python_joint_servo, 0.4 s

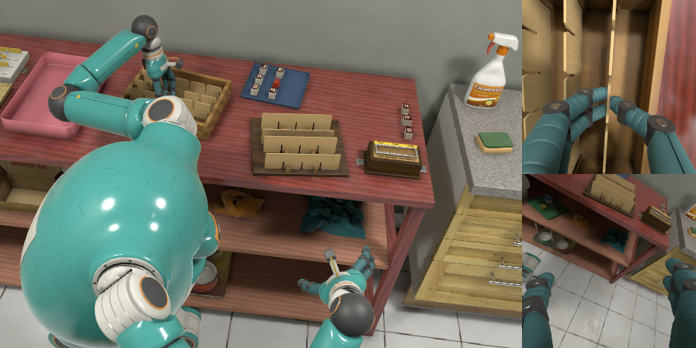R joints 68 53 -15 116 104 -80 36, 439 -54 1027, -2 80 -60, 86 32 40, 126, tips 0 -75 146, 12 74 147, -12 74 147. L joints -49 22 87 115 -88 100 -150, -53 599 902, 22 1 -98, -17 -98 -5, 0, tips 0 7 146, 12 -8 146, -12 -8 146. Torso joints 412. Base. Camera 282 -751 1998, -2 70 -72, 99 9 7
right.servo_j([1.186, 0.917, -0.256, 2.031, 1.808, -1.404, 0.636])
right.gripper.move(0.126)
right.move_thumb(0.000, -0.075, 0.146)
right.move_index(0.012, 0.074, 0.147)
right.move_middle(-0.012, 0.074, 0.147)
left.servo_j([-0.863, 0.382, 1.512, 2.006, -1.537, 1.752, -2.609])
left.gripper.move(0.000)
left.move_thumb(0.000, 0.007, 0.146)
left.move_index(0.012, -0.008, 0.146)
left.move_middle(-0.012, -0.008, 0.146)
torso.move(0.412)
base.move(0.000, 0.000, 0.000)

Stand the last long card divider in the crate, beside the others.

right.servo_j([1.187, 0.916, -0.257, 2.031, 1.807, -1.404, 0.637])
left.servo_j([-0.845, 0.371, 1.478, 2.010, -1.572, 1.732, -2.616])
left.move_thumb(0.000, 0.008, 0.146)
left.move_index(0.012, -0.009, 0.146)
left.move_middle(-0.012, -0.009, 0.146)
